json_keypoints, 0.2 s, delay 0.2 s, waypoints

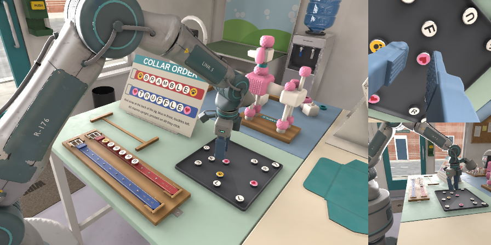R 652 -109 887, 15 7 -99, 92 36 17, 28. Base. Camera 44 -446 1370, 66 56 -50, 66 -75 4
{"arm": {"points": [633.2, -117.3, 1005.1, 629.4, -118.1, 882.8, 673.9, -100.8, 890.9]}, "base": [0.0, 0.0, 0.000]}

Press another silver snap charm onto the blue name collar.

{"arm": {"points": [712.0, -191.2, 997.4, 709.7, -192.9, 875.0, 751.4, -169.7, 883.5]}, "base": [0.2, -0.7, 0.000]}
